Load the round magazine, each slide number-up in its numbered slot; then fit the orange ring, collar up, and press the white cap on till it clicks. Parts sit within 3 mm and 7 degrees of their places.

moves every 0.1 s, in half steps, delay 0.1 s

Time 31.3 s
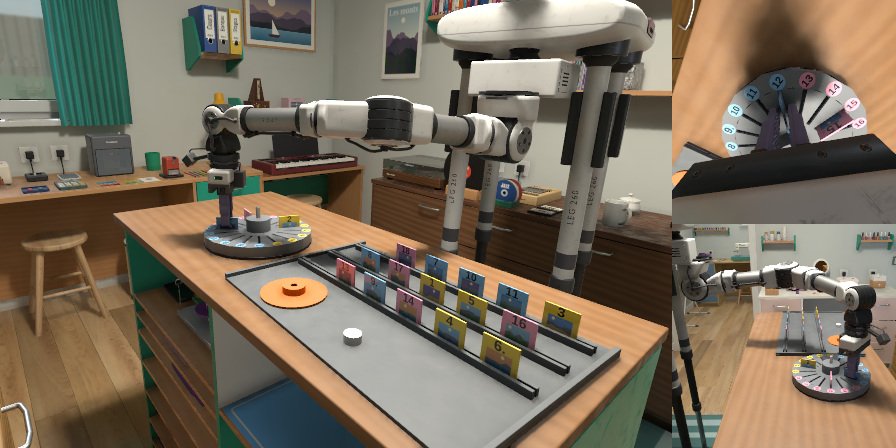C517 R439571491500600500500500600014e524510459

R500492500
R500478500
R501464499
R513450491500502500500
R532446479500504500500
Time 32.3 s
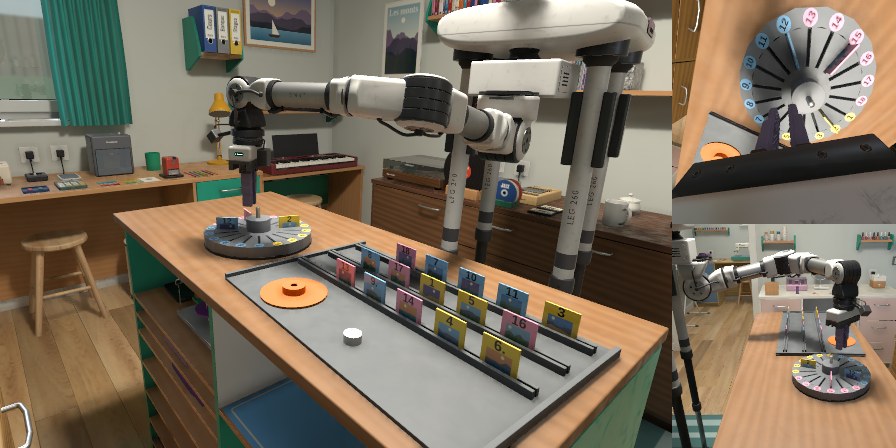C517 R460557478499600500521500598014e543500440

R603498438499540499500
R601502436500540497500
R601502436501538499500e604510442
R601502436501538499500e605514449
R601500436500540500500
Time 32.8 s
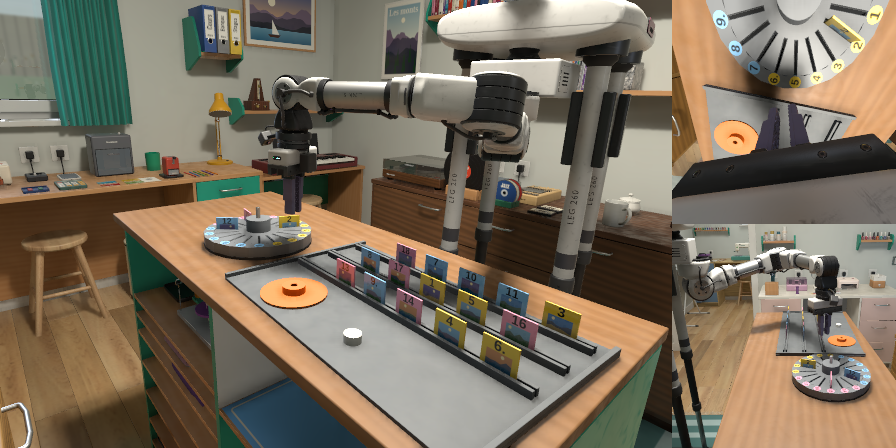C517 R485557462499600500552500585014e568501425

R601502436499540499500
R601502436499538499500
R598508439499536499500
R595512442499532499500
R581522449500522497500
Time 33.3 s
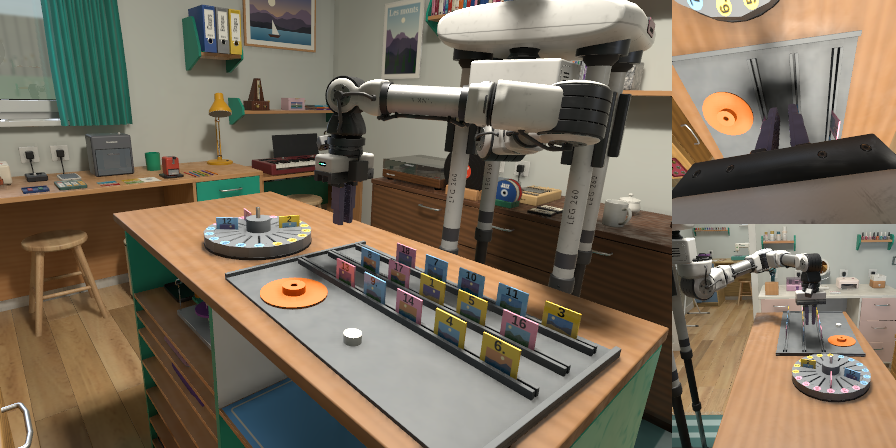C517 R510558447499600500577501564014e597504419

R562530461501512499500
R535534477
R516528491
R501516499
hold
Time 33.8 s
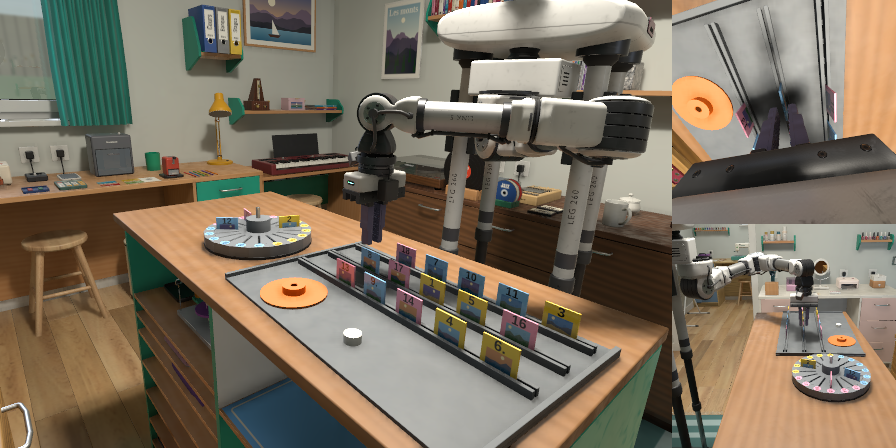C517 R518565441500600500580500560014e607508418

hold
hold
R500518500
R499534499
R499538499500502500500
R499528499
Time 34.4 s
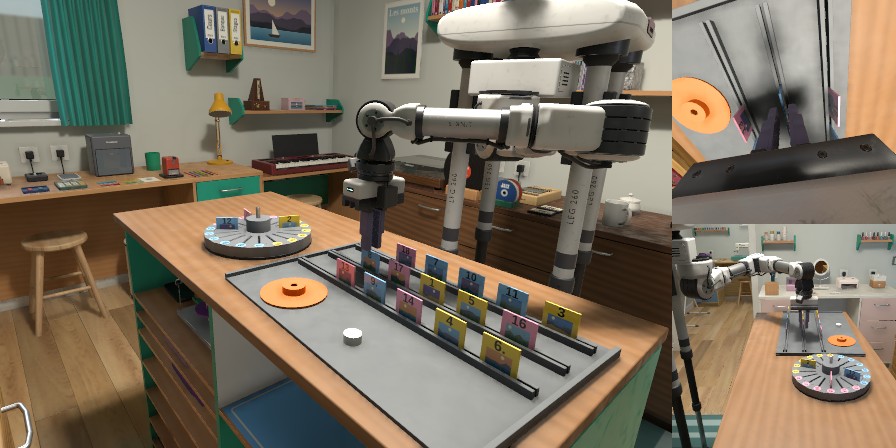C517 R518569441500600500580500560014e606511418

R501516501
hold
R500500500
R499500499500500500486
hold
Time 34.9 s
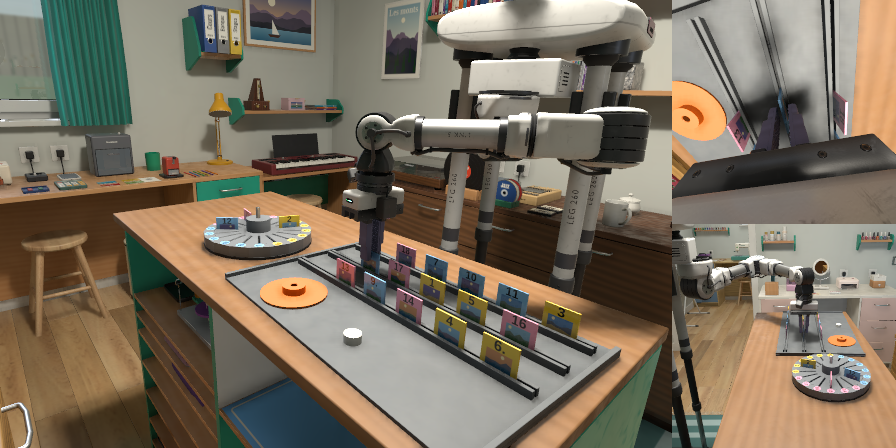C517 R518572441500600500580500559014e606511418

R500500500
hold
hold
hold
hold
R500496500
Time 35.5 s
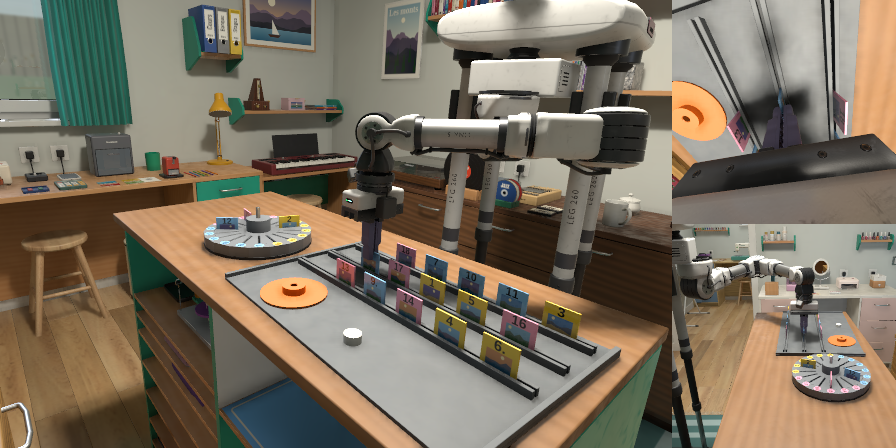C517 R518572441500600500580500559002e606511418

R500490500
R500478500
R497462500
R493438504500502500500
R483422507500506500500e477466504
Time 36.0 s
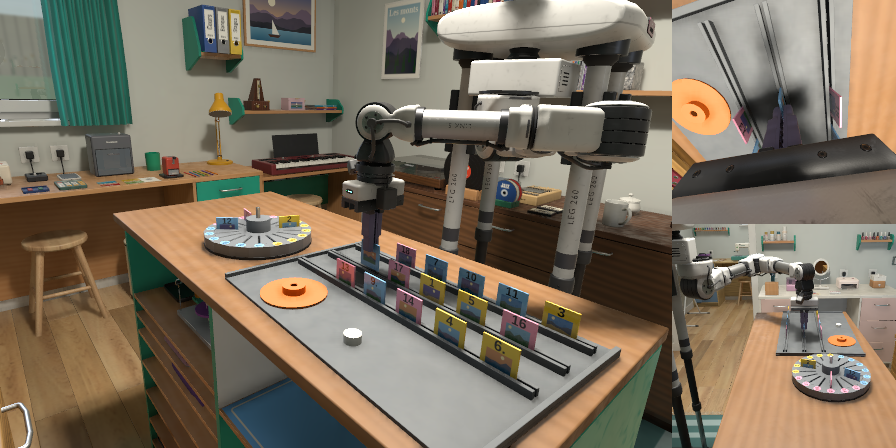C517 R518564441500600500581500559002e606508418

R459418520499516499500e447468504
R437428532499526499500e425470506
R417450542500536500500
R407468546500538500500
R401486548500540500500
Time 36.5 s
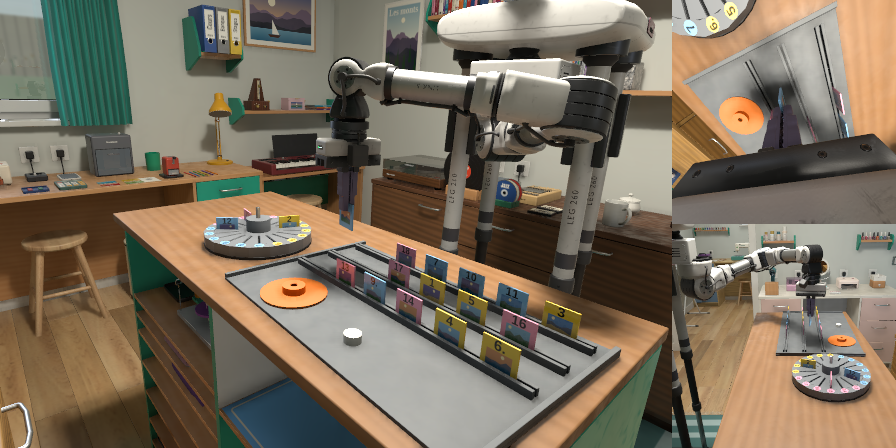C517 R502549449500600500592500539002e587501420

R399494549500540500500
R399500549500540503500
R401500551500538503500
R399502549499538501500
R399504549500538500500
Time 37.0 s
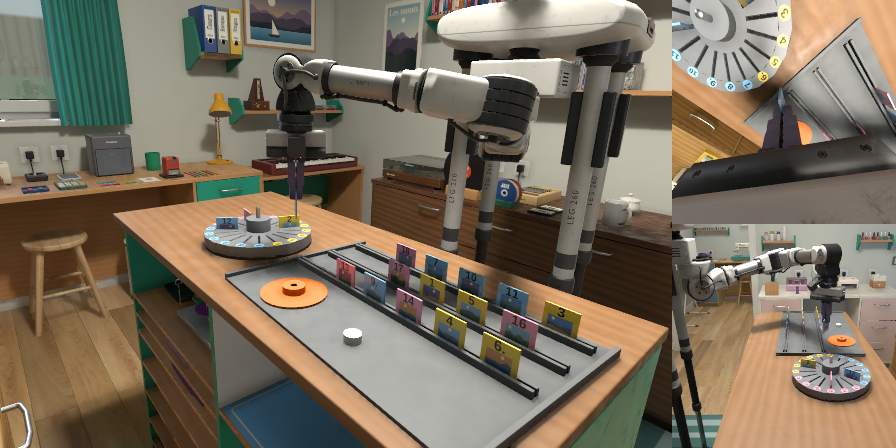C517 R477548462500600500600500506002e560501428

R401512548500536500500
R407520546499532501500
R424532535499520501500
R446542527500510503500
R471554512
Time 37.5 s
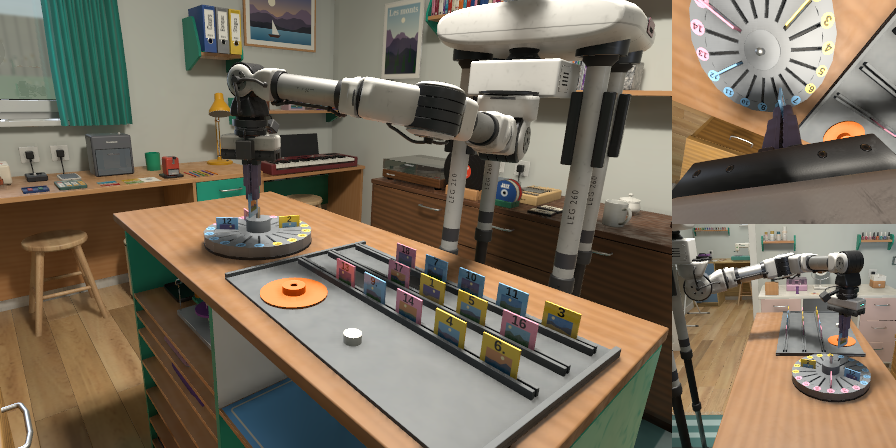C517 R456554472501600500599499483002e541505441

R488556505
R499548499
R501530499
R500514500
hold
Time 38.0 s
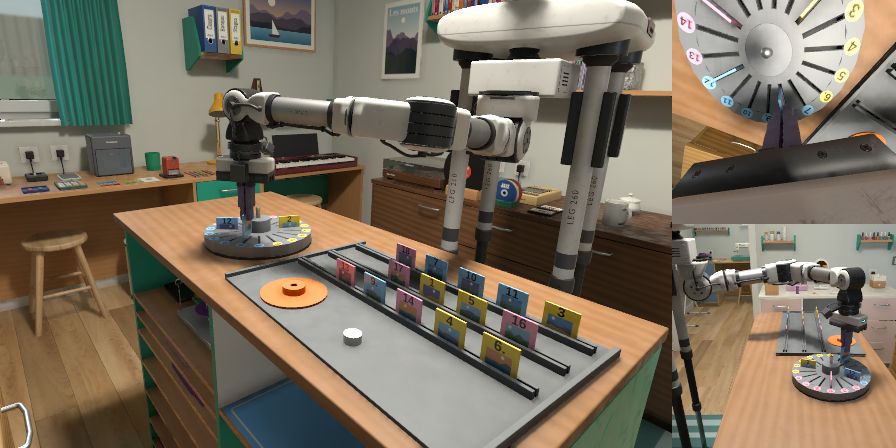C517 R455564473500600500599500483002e540510441

hold
hold
R500506500
R499512501
R500520503
R499522501
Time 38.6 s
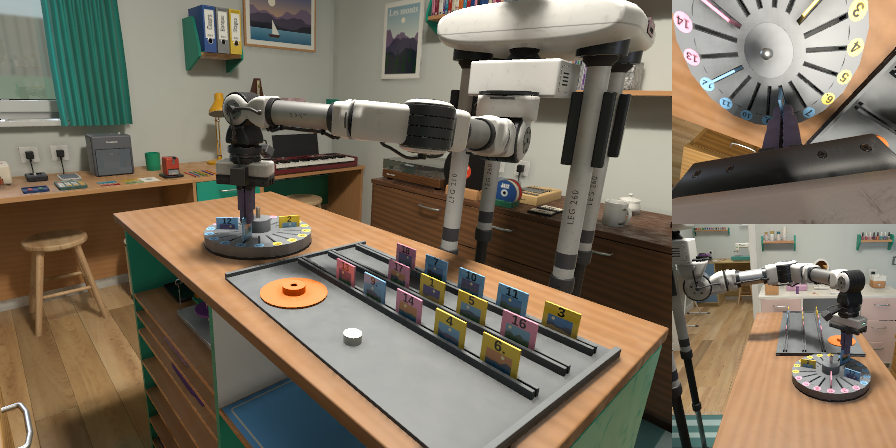C517 R454566473500600500599500483002e540511441

R500522500
R500520500
R500518500
R500516500
hold
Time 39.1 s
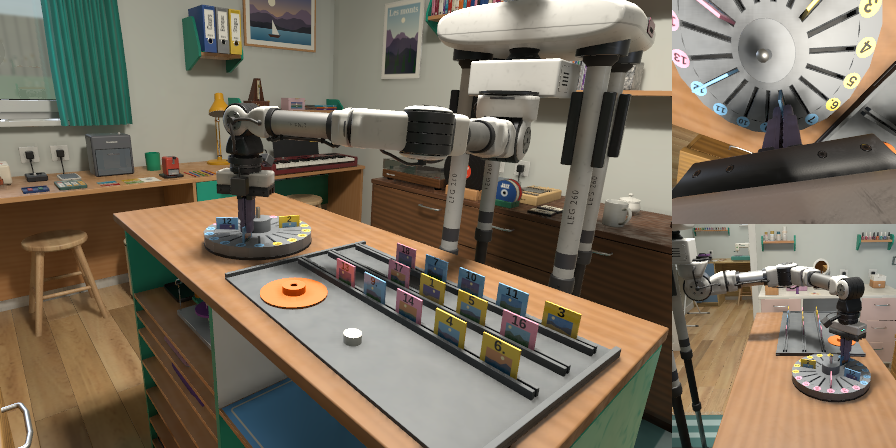C517 R454571473500600500599500483002e540513441

hold
R500500500
hold
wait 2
R500500500500500500512
hold
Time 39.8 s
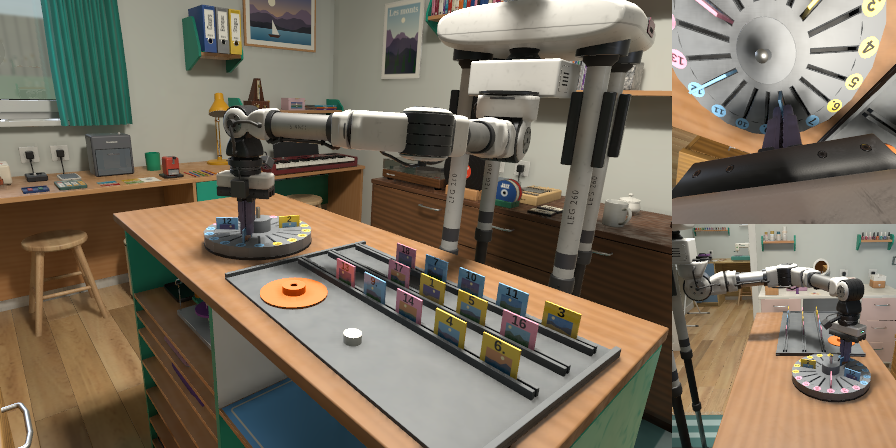C517 R454571473500600500599500483002e540514440

hold
hold
hold
hold
R500498500
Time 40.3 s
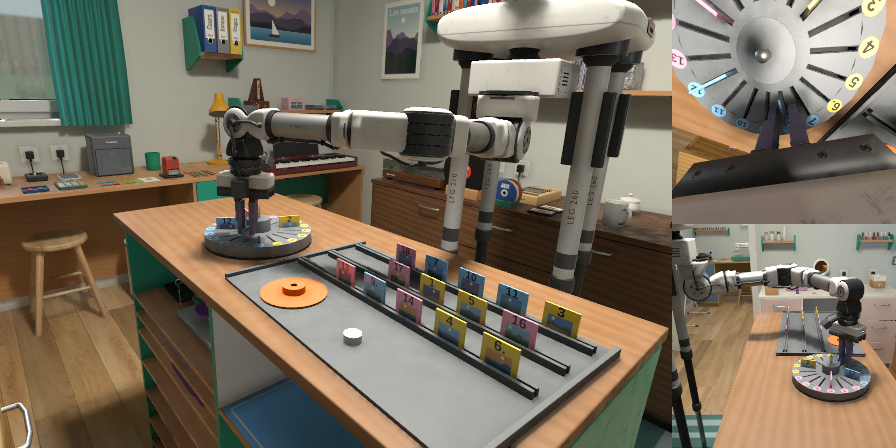C517 R454571473500600500599500483014e540514440

R500494500
R500486500
R500470500
R510456496
R532446491500496500500
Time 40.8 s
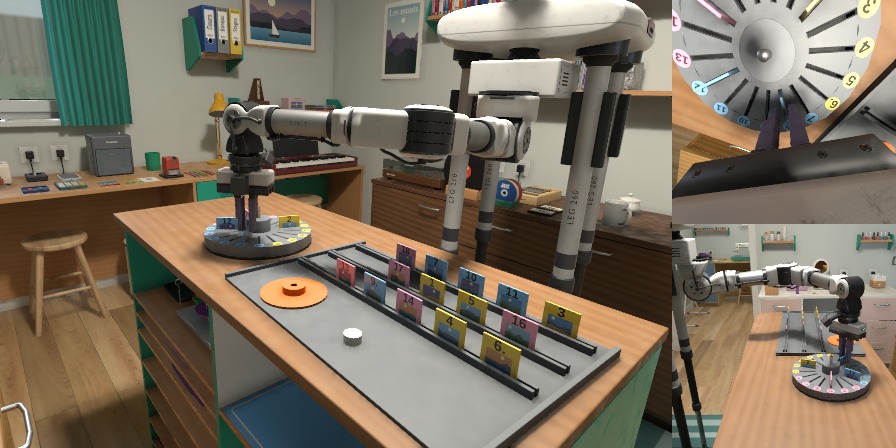C517 R454567473500600500599500483014e540511440

R559448482500488500500
R588460475501478499500
R608474468501470499500
R615488464501464499500
R618494464500462500500e608498447
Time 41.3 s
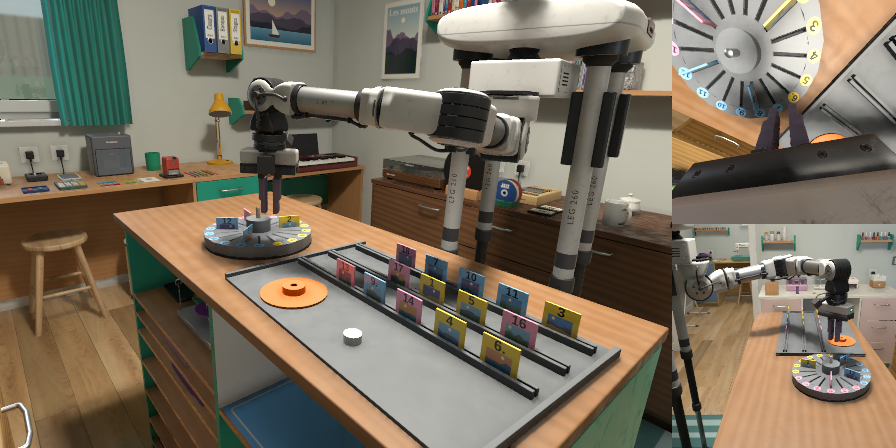C517 R473557467499600500600501499014e559505428

R618500464501462499500
R618502464501462499500
R618502464501460499500
R618500464500460497500
R618502464500462497500
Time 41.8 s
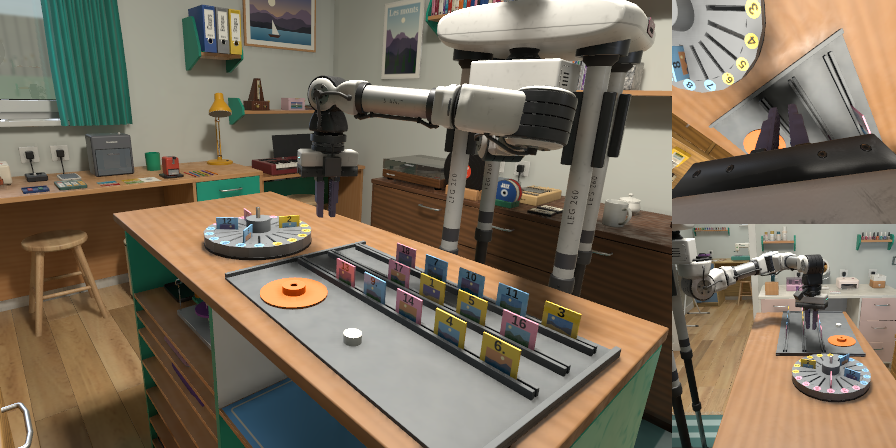C517 R503557458499600500595501532014e588505419

R617506466501464499500
R615510467500466500500
R605516468500470500500
R587526474501480499500
R559534482501490499500
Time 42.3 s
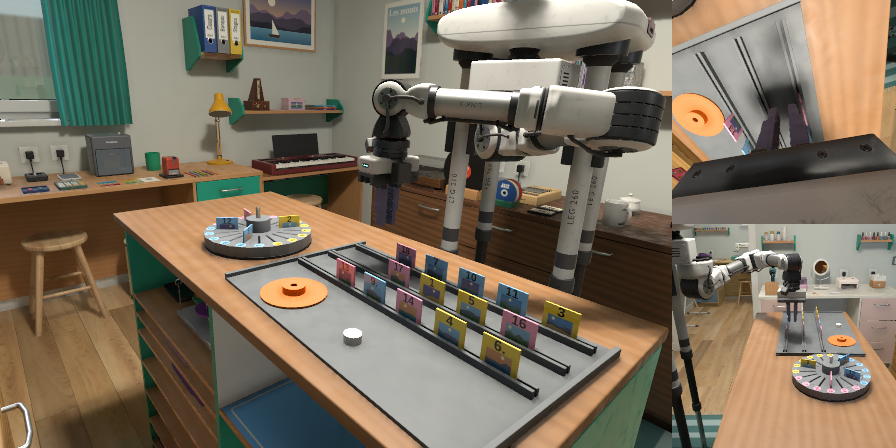C517 R530559450499600500582501558014e619506420

R529532490
R510524496
hold
hold
hold
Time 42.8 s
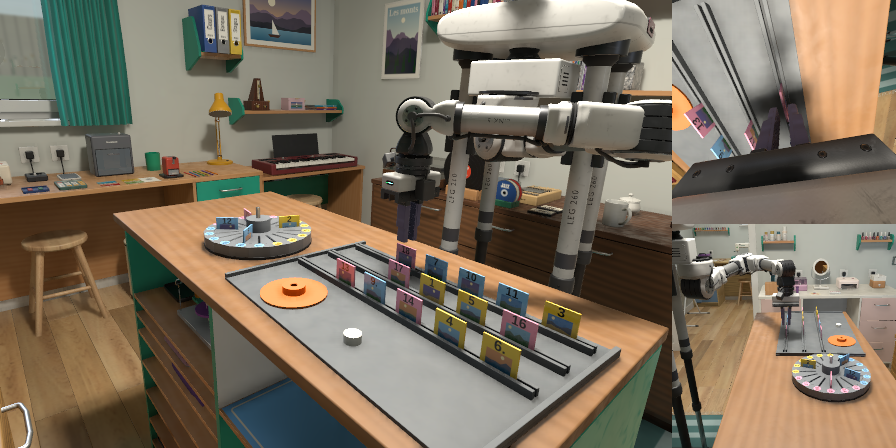C517 R536565448500600500580500560014e623509421

R500516500
R501532499
R501538499
R500528500
R500516500
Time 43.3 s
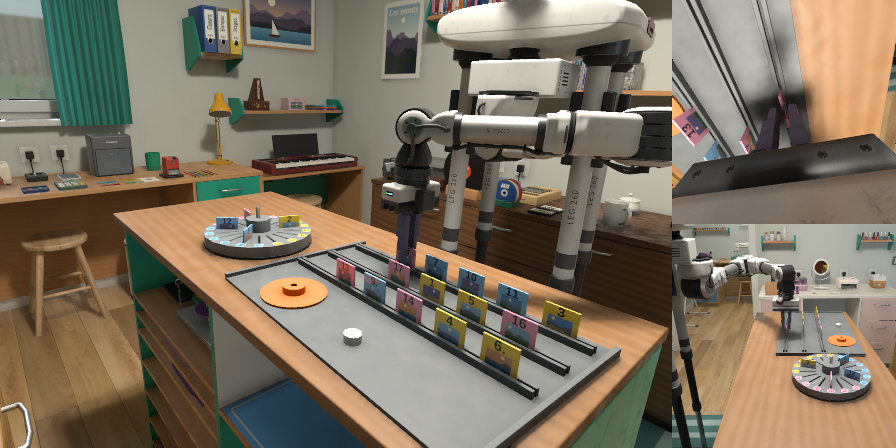C517 R536571448500600500580500560014e623512421

hold
hold
R500500500500500500486
hold
hold
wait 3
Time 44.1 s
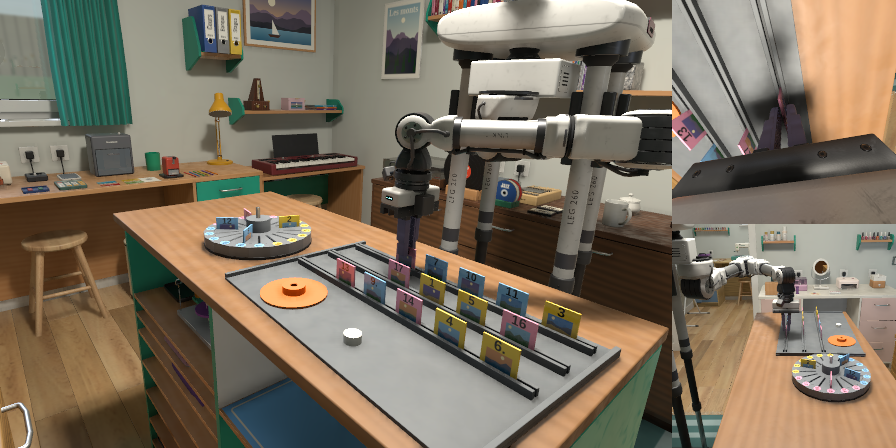C517 R536572448500600500580500560003e623512421

hold
R500496500
R500490500
R500474500
R499458501
